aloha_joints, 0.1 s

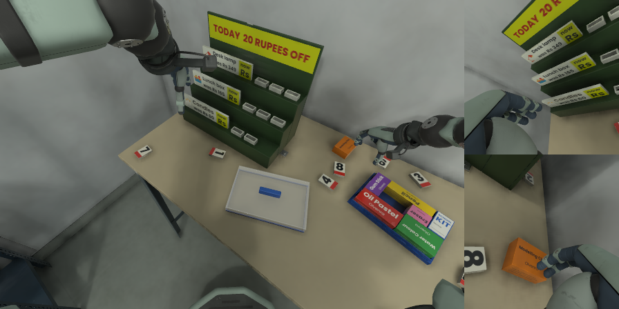R joints 143 33 -23 96 -18 -13 -47, 520 -429 62, -1 -2 -100, 97 24 -2, 67, tips 12 0 105, 20 79 105, 5 79 106, -9 34 55. L joints 152 15 52 98 56 -20 -9, 525 87 279, 0 0 -100, -100 0 0, 81, tips 13 10 103, 18 -89 104, 3 -89 105, -11 -90 102. Torso joints 691. Base. Camera 129 -5 567, 62 -2 -79, -4 -100 0
[2.657, 0.261, 0.900, 1.709, 0.973, -0.349, -0.162, 1.00, 0.013, 0.010, 0.103, 0.018, -0.089, 0.104, 0.003, -0.089, 0.105, -0.011, -0.090, 0.102, 2.498, 0.580, -0.394, 1.676, -0.319, -0.223, -0.814, 0.83, 0.012, 0.000, 0.105, 0.020, 0.079, 0.105, 0.005, 0.079, 0.106, -0.009, 0.034, 0.055, 0.691, 0.000, 0.000, 0.000]

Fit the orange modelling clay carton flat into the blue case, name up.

[2.657, 0.261, 0.900, 1.709, 0.973, -0.349, -0.162, 1.00, 0.013, 0.010, 0.103, 0.018, -0.089, 0.104, 0.003, -0.089, 0.105, -0.011, -0.090, 0.102, 2.416, 0.599, -0.340, 1.545, -0.399, -0.351, -0.893, 0.83, 0.013, 0.000, 0.105, 0.020, 0.079, 0.105, 0.005, 0.079, 0.106, -0.009, 0.034, 0.055, 0.691, 0.000, 0.000, 0.000]
